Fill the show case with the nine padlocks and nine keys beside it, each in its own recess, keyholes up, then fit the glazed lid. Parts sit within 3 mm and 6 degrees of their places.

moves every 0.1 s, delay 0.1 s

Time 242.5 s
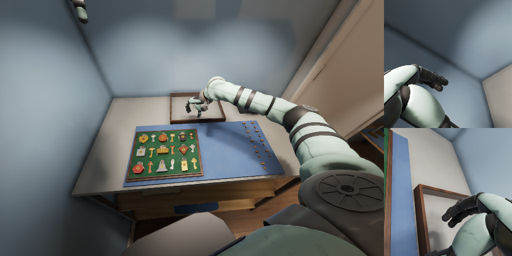C549 R508618380500600499426501567047t513509605i520569605m505569605e583571320 L452511329482598507546515413081t513510603i518411604m503410605e424479247 E478545

R506499551502519500500
R505499544502517499500
R504498536502514499500
R503498525501510499500
R502498516501506499500
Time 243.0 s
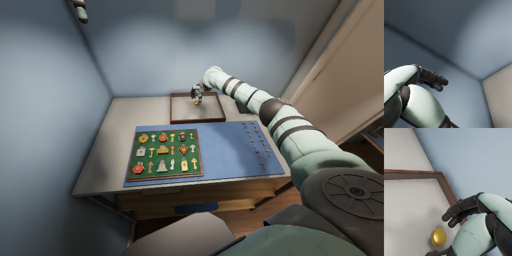C549 R511618406499600499451501587047t513509605i520569605m505569605e565569326 L453511329482598507546515413081t513510603i518411604m503410605e425479247 E478545

R501498507
hold
hold
hold
R499505498t500505500i500495500m500495500
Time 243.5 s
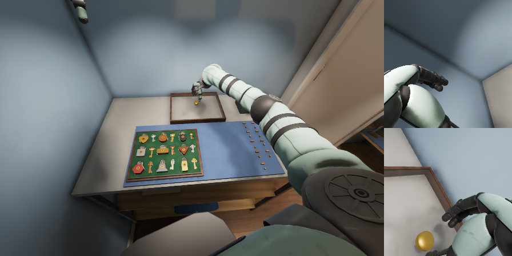C549 R512618411500600500455500589047t513509605i520569605m505569605e560568327 L453511329482598507546515413081t513510603i518411604m503410605e425479247 E478545

R498512497
R498514497t500505500i500495500m500495500
R498514497t500504500i500495500m500495500
R499512497t500504500i500495500m500495500
R500509498501501500500t500504500i500495500m500495500
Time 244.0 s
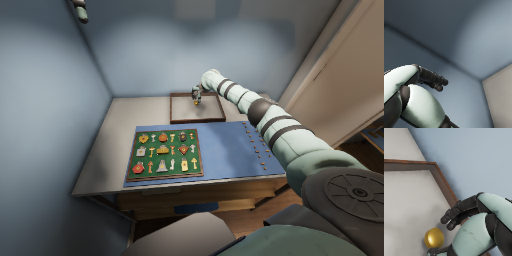C549 R512625411500600500455500589036t513515605i520563605m505563605e558571327 L453511329482598507546514413081t513510603i518411604m503410605e425479247 E478545

R499505498t500504500i500495500m500495500
R499502498t500504500i500495500m500495500
Rt500505500i500494500m500495500
Rt500505500i500500499m500500499
Rt500503499i500497499m500498499
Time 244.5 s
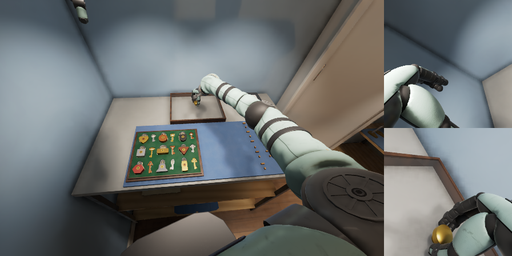C549 R511628411500600500456500590024t513520605i520556606m505556606e557572326 L453511329482598507546515413081t513510603i518411604m503410605e425479247 E478545

Rt501510497i499494498m500494498
Rt501517495i499490498m500490497
Rt501518494i498489497m500490496
Rm499490496
hold
Rt502518495
Ri499490497
R501497497
hold
